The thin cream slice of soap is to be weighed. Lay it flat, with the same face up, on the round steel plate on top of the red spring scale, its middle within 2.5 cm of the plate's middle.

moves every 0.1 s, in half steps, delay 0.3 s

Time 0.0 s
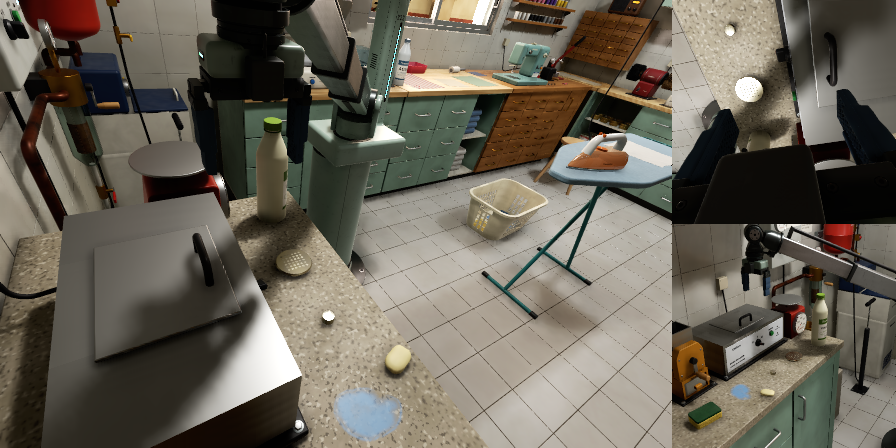C537 R485550336500600500414500450094e490502358

hold
R512506499498510500500
R528514497496526498500
R555528493492536497500
R575540491492538497494
R593550491492540497500
R595556489492540497491
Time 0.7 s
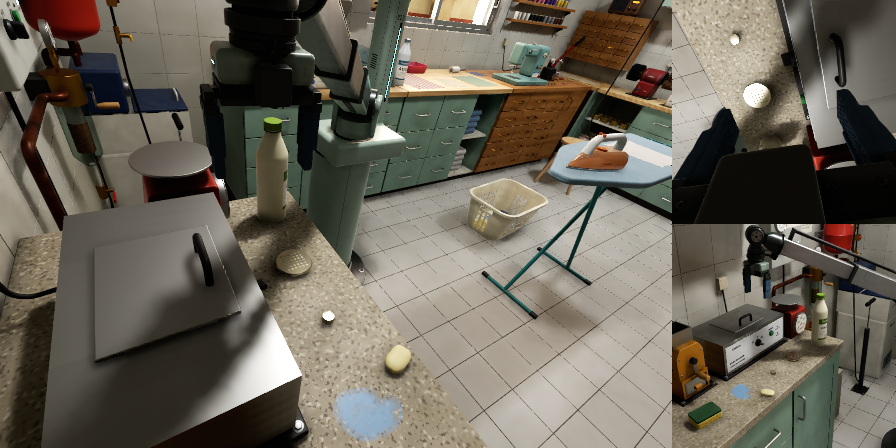C537 R491553335501600497407500463094e495505359

R595558489492540499500
R594560489492538499492
R594562487490540499500
R588566486490540499492
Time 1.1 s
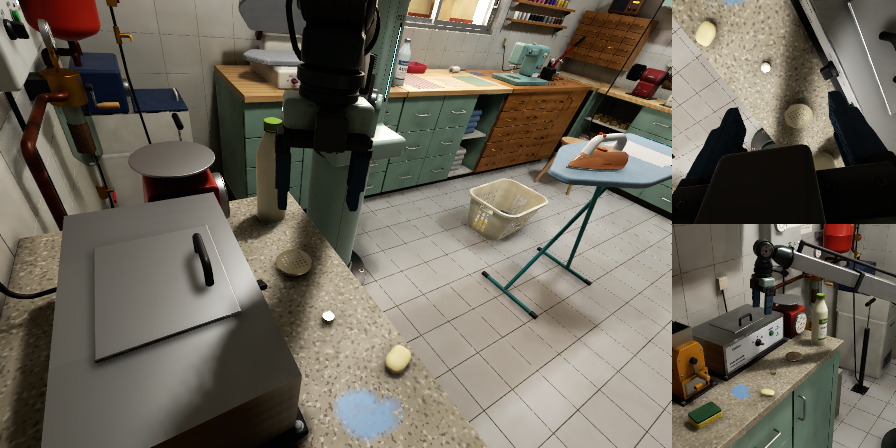C537 R510564333500600491400500491079e513515361

R584568486492538501500
R582574486492538501495
R576578485492538501500
R572582485492540501500
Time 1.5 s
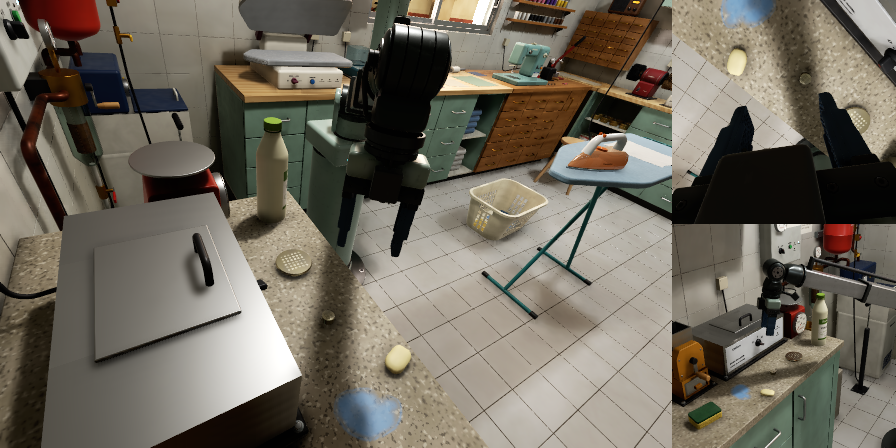C537 R529578330497599485402500520063e532528362

R562588482492540503500
R552596481494540503500
R536596481494536503500
R522594482494534503500
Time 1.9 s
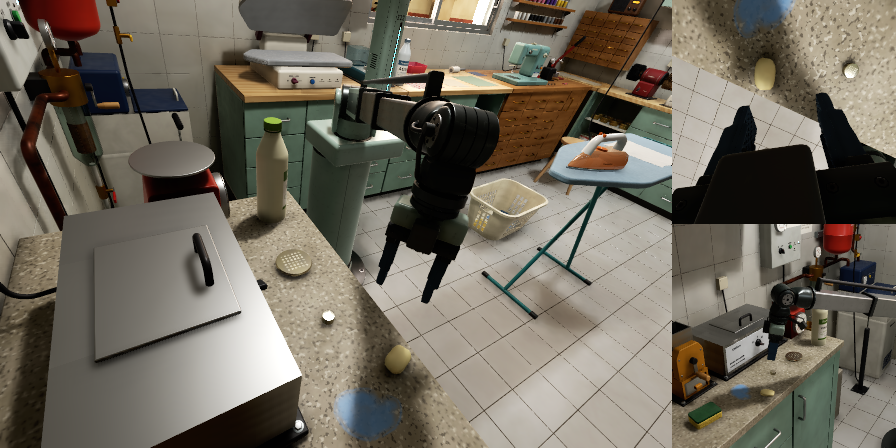C537 R544595327490598481412500547058e548545362

R510580485496524504500
R499568486
R495550489
R493534493
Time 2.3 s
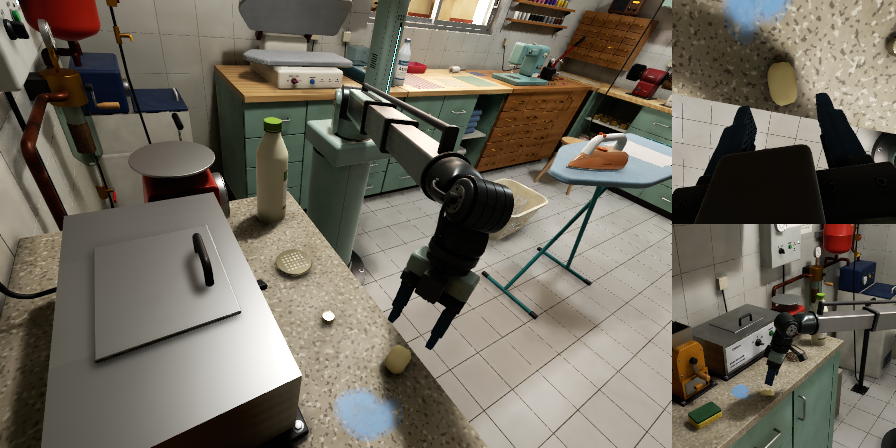C537 R549614323483597481425500566058e557562359

R496518498
R498506500
hold
hold
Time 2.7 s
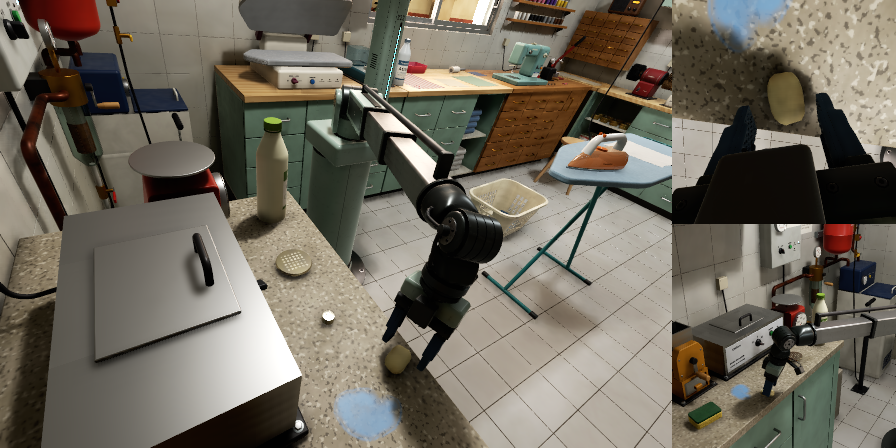C537 R548622321483597481425500567058e556569357

R496510498
R492520495500498500500
R493522493500496500500
R494516495500496500500
hold
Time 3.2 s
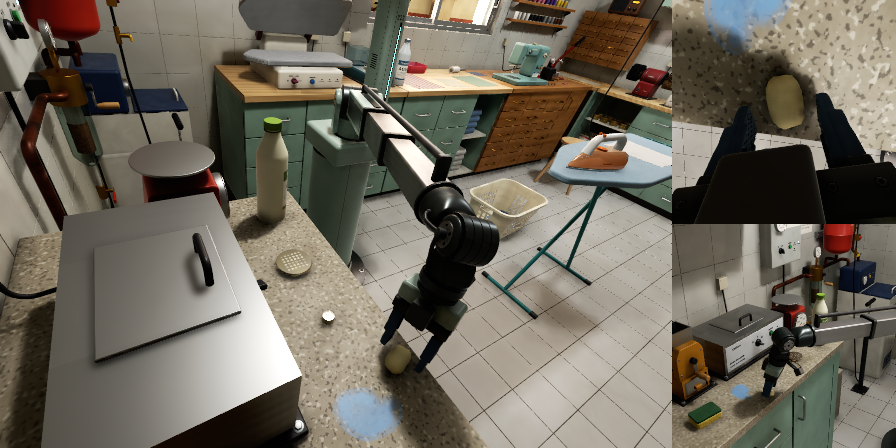C537 R548624321483597481425500566058e555571357

hold
R500500500500500500460
R500500500500500500460
R500500500500500500460
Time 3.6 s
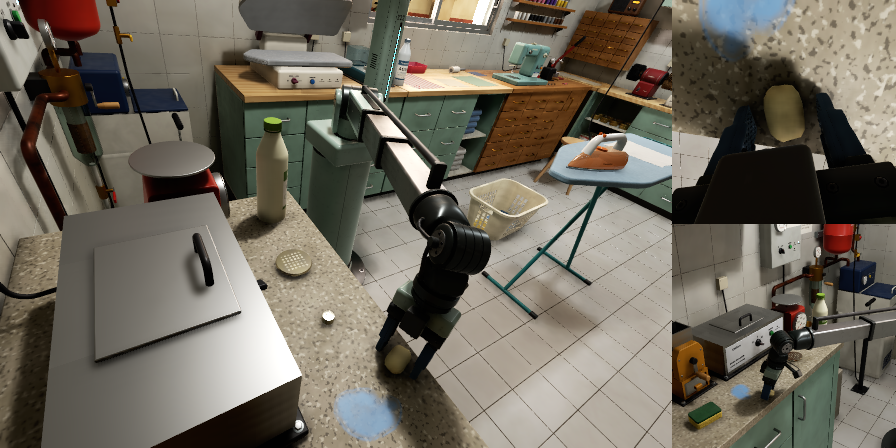C537 R547626320483597480424500565058e554573356

hold
hold
R500500500500500500460
R500500500500500500460
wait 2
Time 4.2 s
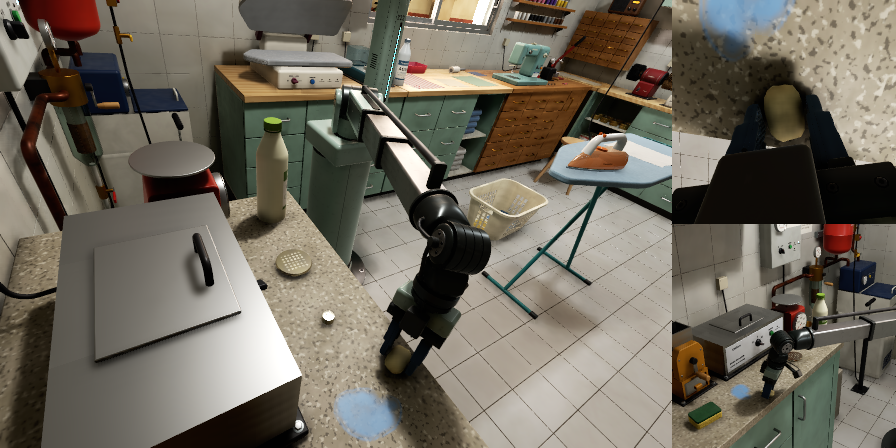C537 R547626320483597480424500565032e554573356

hold
R504482502
R507460509
R508430517
R504410522
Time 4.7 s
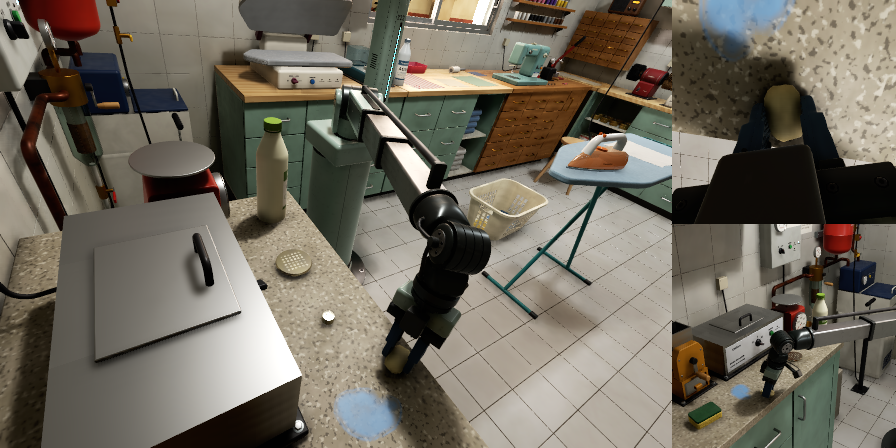C537 R547626320483597480424500565031e555572357

R493400527
R483398530
R469400533
R456406536
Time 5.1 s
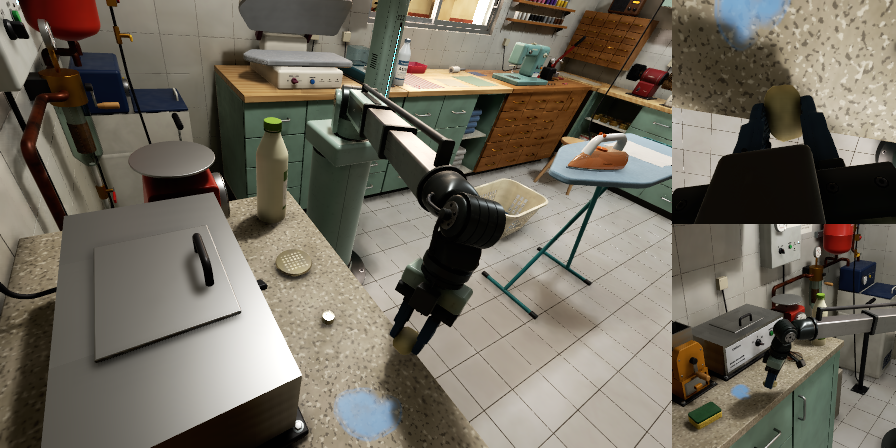C537 R548611324483597480424500565031e555557361

R442416539
R430424539
R420434540
R416442540
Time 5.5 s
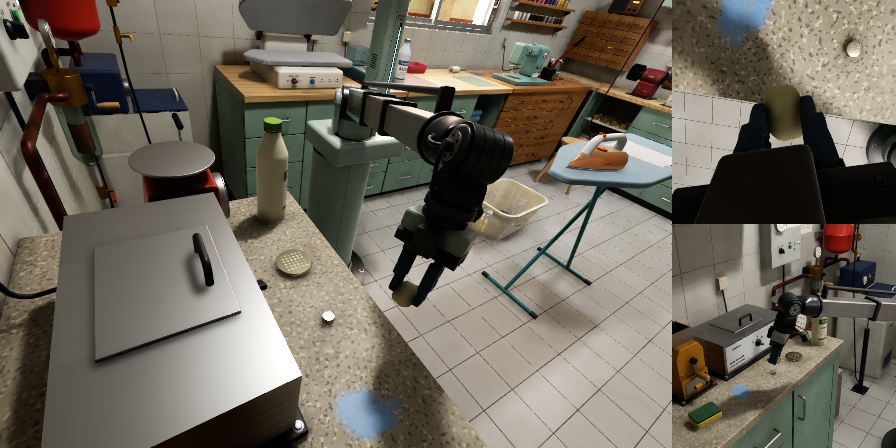C537 R541590331483597480424500565031e547539368

R412450542
R407456543
R407462545
R405466547
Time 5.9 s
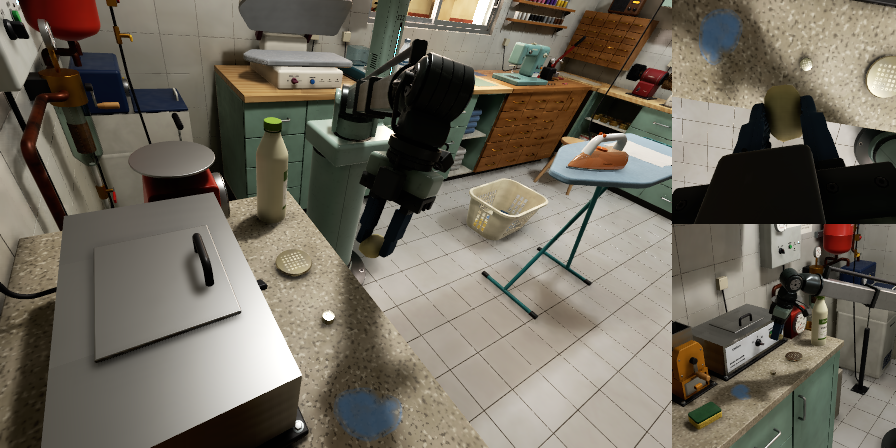C537 R524577340483597480424500565031e532528376

R405472551
R402474553
R406480553
R404484555
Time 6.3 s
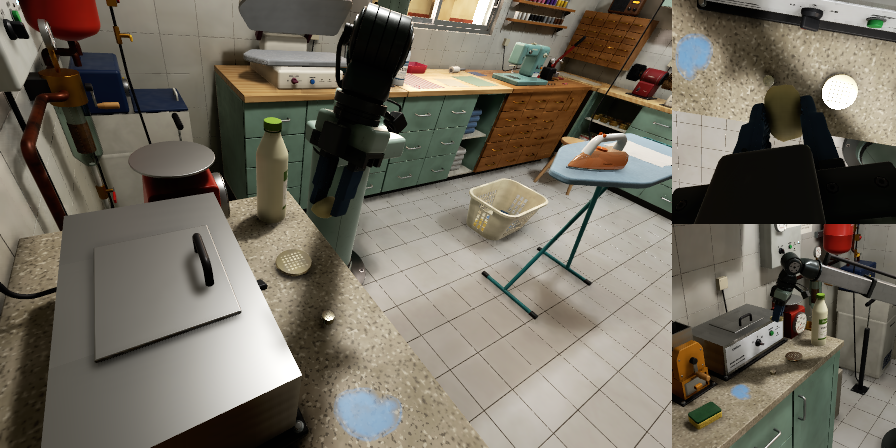C537 R504569349483597480424500565031e514522385

R406488555
R404490557
R406494559
R408498559
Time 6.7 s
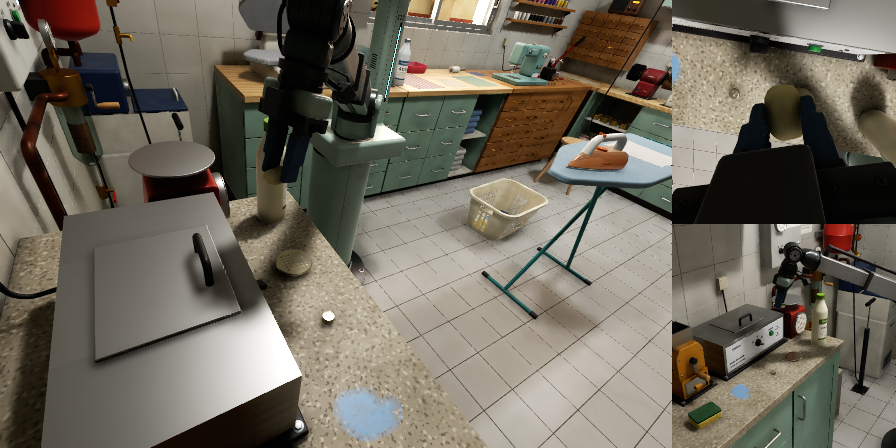C537 R484565361483597480424500565031e497519396

R404500561
R408504557
R406510559
R408516557
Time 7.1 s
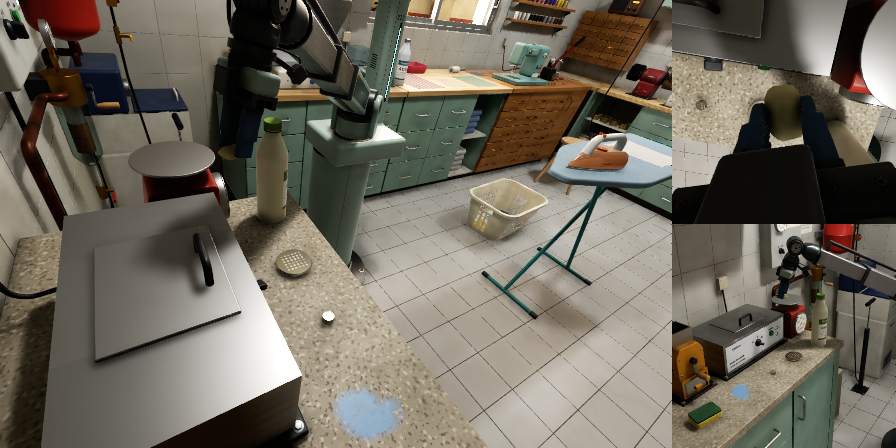C537 R465564373483597480424500565031e480518408

R416524554
R423532551
R438540540
R453546530
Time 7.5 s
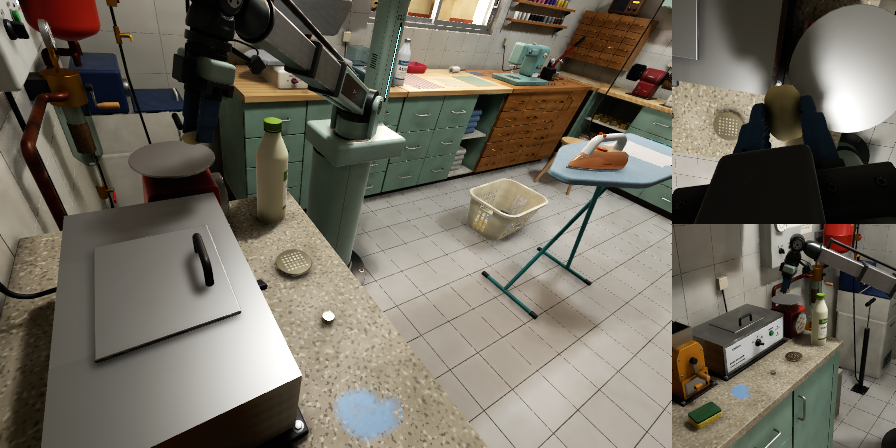C537 R445566385483597480424500565031e463521419

R472546517
R487542509
R494532503
R498520502
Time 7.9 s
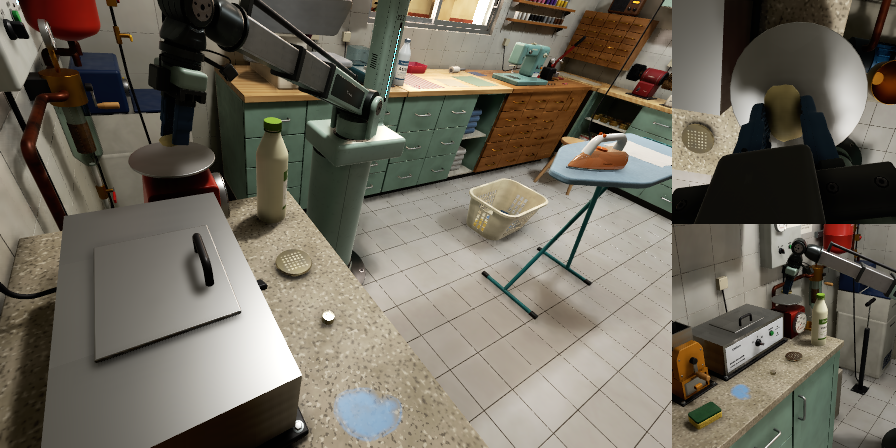C537 R433575393483597480424500565031e454530425

R500510500
R500504500
hold
hold
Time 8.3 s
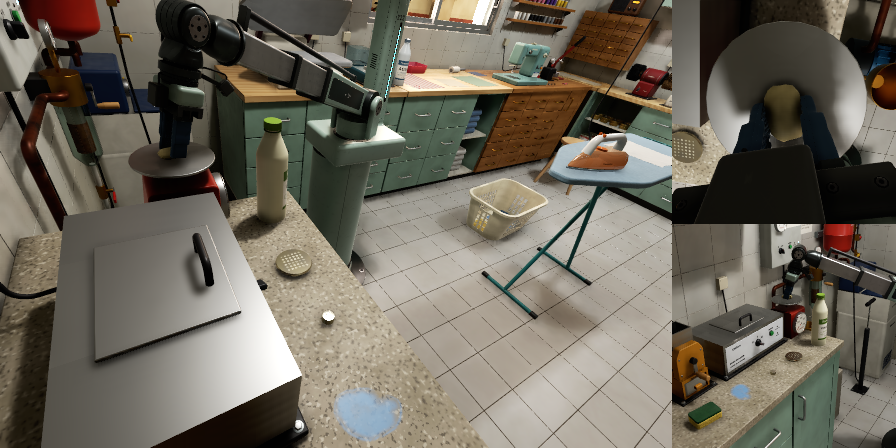C537 R432581394483597480424500565031e454534425

R500500500500500500527
hold
hold
hold
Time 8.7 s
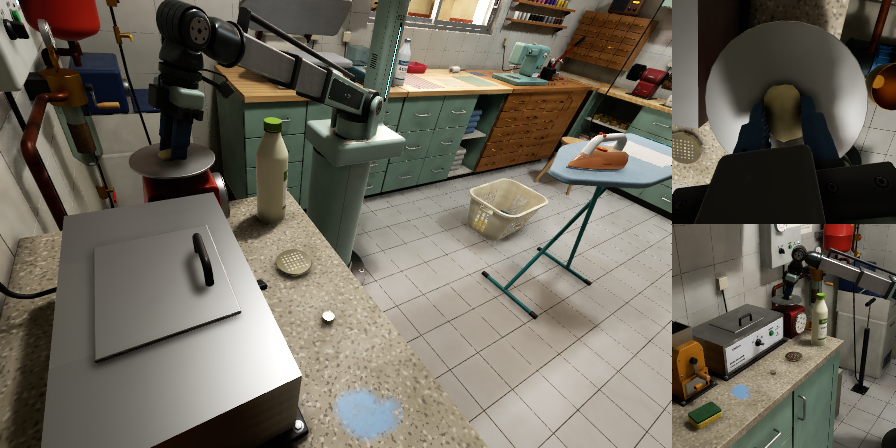C537 R432581394483597480424500565031e454534425

hold
hold
hold
hold
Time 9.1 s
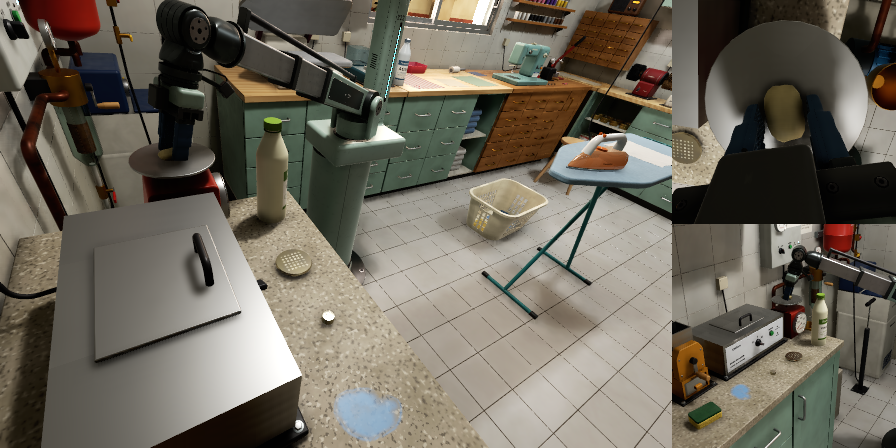C537 R432581394483597480424500565051e454534425

R502492502
R504478504
R507458509
R511438513
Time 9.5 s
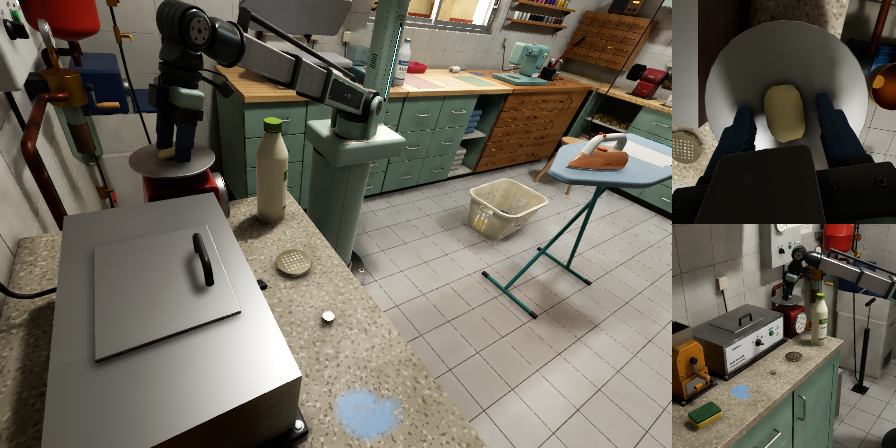C537 R432581394483597480424500565058e454534425

R513428515
R513430513
R511442511
R507460509
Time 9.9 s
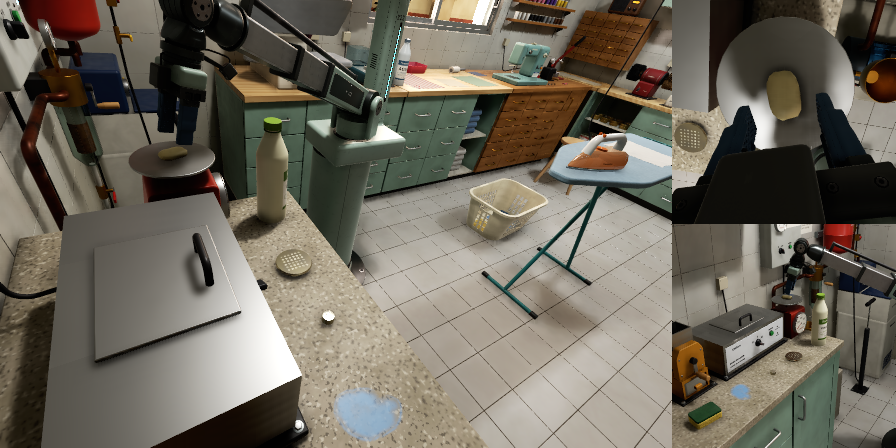C537 R434569396483597480424500565058e456523428

R504478504
R502492502
R500498500
hold
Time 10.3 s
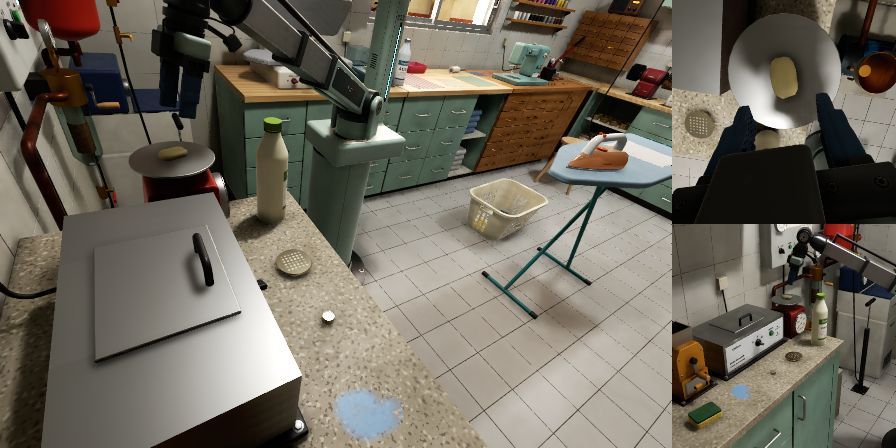C537 R436560398483597480424500565058e457515429

hold
hold
hold
hold
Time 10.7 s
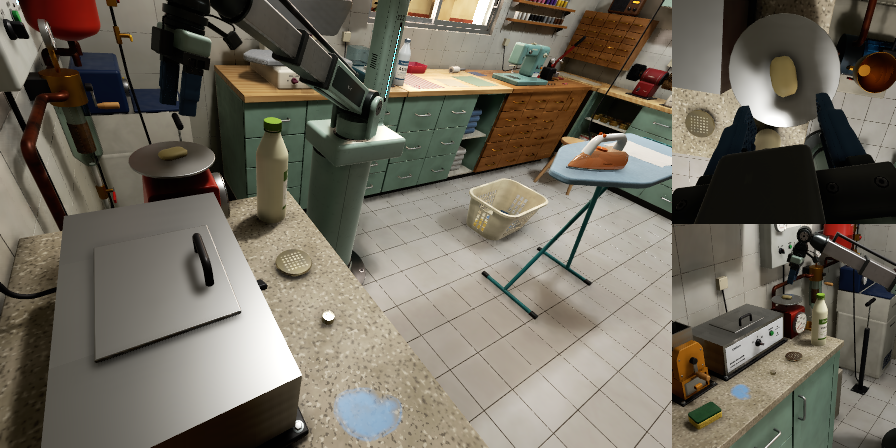C537 R436560398483597480424500565058e457515429

hold
hold
hold
hold
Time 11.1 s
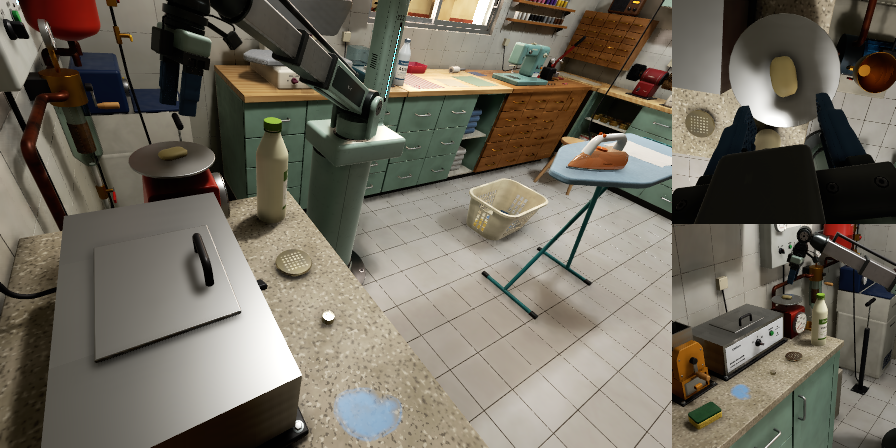C537 R436560398483597480424500565058e457515429

done
